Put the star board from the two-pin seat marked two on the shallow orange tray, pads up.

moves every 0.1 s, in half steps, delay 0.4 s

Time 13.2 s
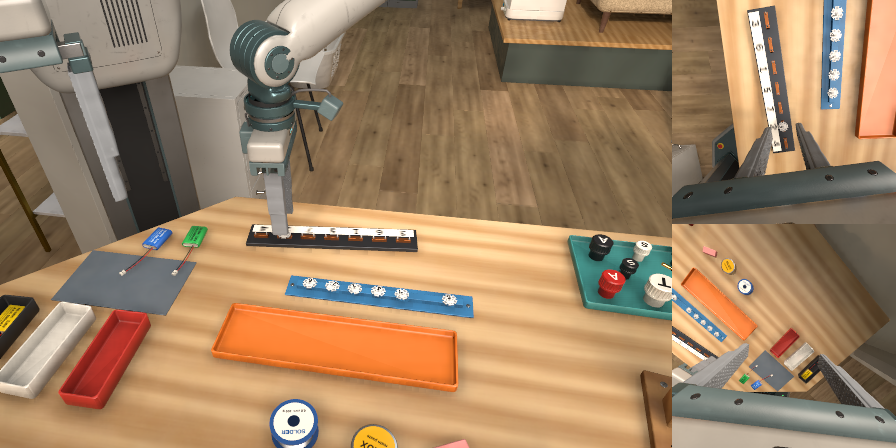C539 R436564332500600500410500456128e355516349 L480620400500600500494500400044e538520453

hold
hold
hold
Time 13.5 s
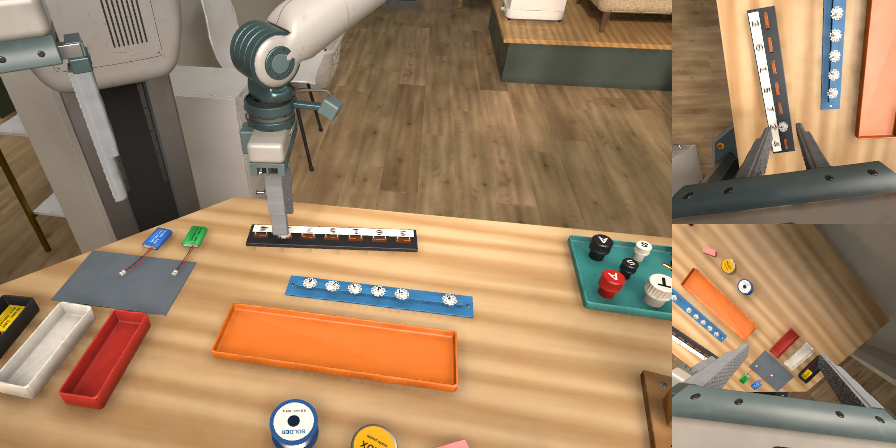C539 R436564332500600500410500456128e355516349 L480620400500600500493500400038e538520453

L497498501
L497498503
L497496503
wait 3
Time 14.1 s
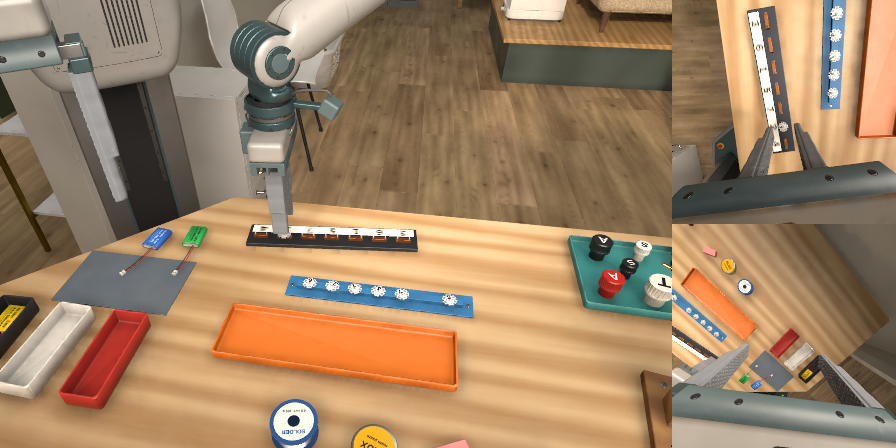C539 R436564332500600500410500456128e355516349 L480620400500600500493500400038e538520453

L499514502500500500496
L500528504500500500492
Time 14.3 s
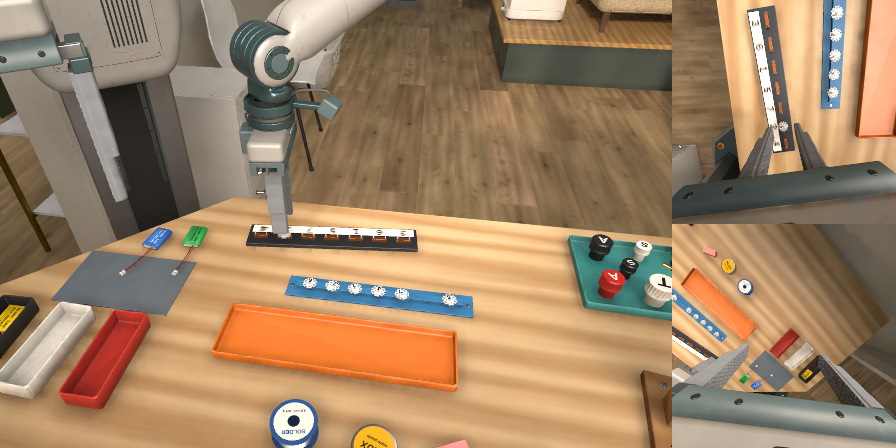C539 R436564332500600500410500456128e355516349 L480620401500600500493500400038e538520453

L500536504
L499532502
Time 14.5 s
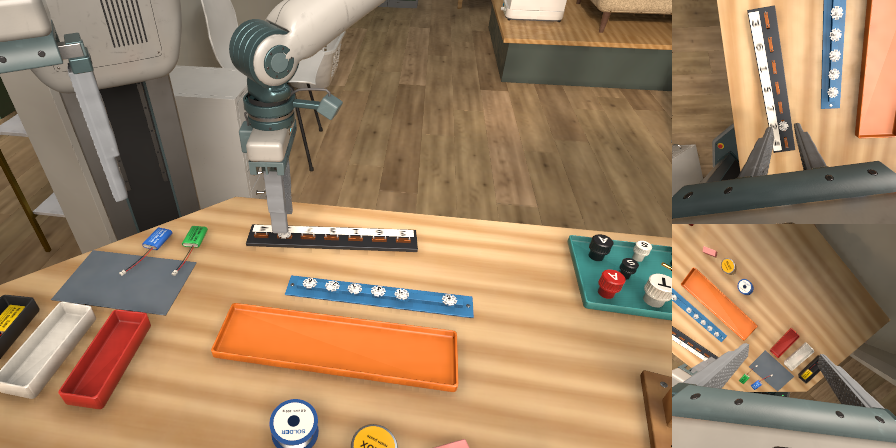C539 R436564332500600500410500456128e355516349 L480620401500600500493500400038e538520453

L499524502
L499516502
